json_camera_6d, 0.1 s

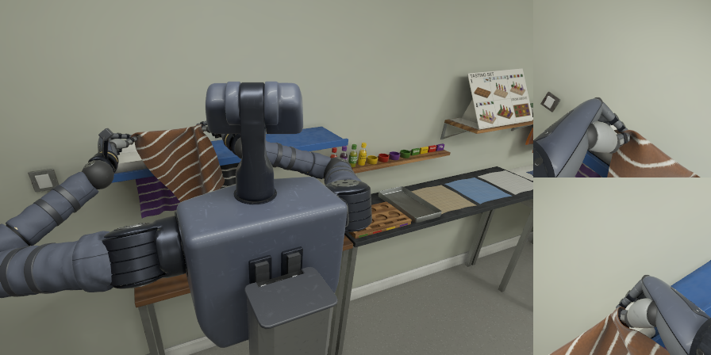R -222 -168 1084, -95 1 32, 22 -69 69, 0, tips 14 41 126, 16 53 126, 6 45 63, -10 43 56, -22 42 51. L -418 -122 1011, 45 -27 85, 83 48 -29, 0, tips 14 -41 125, 17 -51 126, 6 -45 63, -11 -43 56, -22 -42 51. Base. Camera 1816, -1 -89 -45
{"right": {"position": [-0.222, -0.168, 1.084], "rotation": [-0.225, -0.723, -0.653, 0.224, -0.691, 0.687], "gripper": 0.000, "thumb": [0.014, 0.041, 0.126], "index": [0.016, 0.053, 0.126], "middle": [0.006, 0.045, 0.063], "ring": [-0.010, 0.043, 0.056], "little": [-0.022, 0.042, 0.051]}, "left": {"position": [-0.418, -0.122, 1.011], "rotation": [0.327, -0.836, -0.440, 0.831, 0.476, -0.289], "gripper": 0.000, "thumb": [0.014, -0.041, 0.125], "index": [0.017, -0.051, 0.126], "middle": [0.006, -0.045, 0.063], "ring": [-0.011, -0.043, 0.056], "little": [-0.022, -0.042, 0.051]}, "base": [0.000, 0.000, 0.000]}

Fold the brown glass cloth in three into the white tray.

{"right": {"position": [-0.225, -0.176, 1.081], "rotation": [-0.221, -0.716, -0.662, 0.225, -0.698, 0.680], "gripper": 0.000, "thumb": [0.016, 0.052, 0.122], "index": [0.018, 0.042, 0.122], "middle": [0.007, 0.045, 0.063], "ring": [-0.010, 0.043, 0.056], "little": [-0.021, 0.041, 0.051]}, "left": {"position": [-0.420, -0.134, 1.007], "rotation": [0.326, -0.836, -0.441, 0.830, 0.476, -0.289], "gripper": 0.000, "thumb": [0.016, -0.051, 0.122], "index": [0.018, -0.041, 0.122], "middle": [0.006, -0.045, 0.063], "ring": [-0.011, -0.043, 0.056], "little": [-0.021, -0.042, 0.051]}, "base": [0.000, 0.000, -0.001]}
